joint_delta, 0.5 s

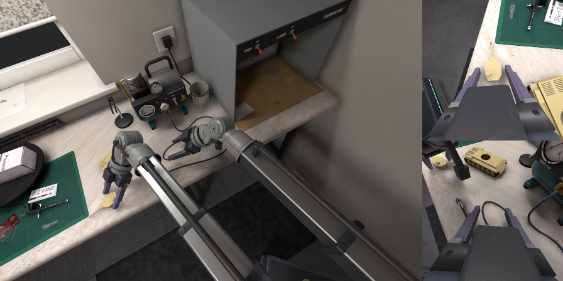R joints -56 195 236 39 -56 -55, 481 702 41, -13 75 -65, 99 16 0, 58. L joints 59 124 168 -43 -91 91, 263 847 21, -59 34 -73, 50 87 0, 58. Torso joints 486. Camera 214 425 646, 47 22 -85, 29 -95 -8

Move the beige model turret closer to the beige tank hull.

L502500500506503497492
